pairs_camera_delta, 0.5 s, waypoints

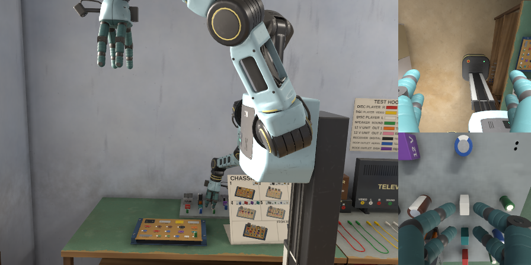R 58 379 1740, -21 96 16, 1 17 -99, 21, tips 19 -19 131, 19 19 131, -19 19 131, -19 -19 131. L -190 -162 756, -3 99 17, -4 -17 99, 112, tips 19 66 131, 19 -66 131, -19 -66 131, -19 66 131. Base. Camera 702, 3 -99 -17

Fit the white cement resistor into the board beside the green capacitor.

R: position x=+0 y=+0 z=+0 rotation rx=+0.0 ry=-0.2 rz=+0.1 grip=-17 thumb thumb_x=+0 thumb_y=+8 thumb_z=-1 index index_x=+0 index_y=-11 index_z=-2 middle middle_x=+0 middle_y=-9 middle_z=-2 ring ring_x=+0 ring_y=+9 ring_z=-2 | L: position x=+0 y=+0 z=+0 rotation rx=+0.1 ry=+0.0 rz=+0.0 | base forward=+0 left=+0 turn_left=+0.0
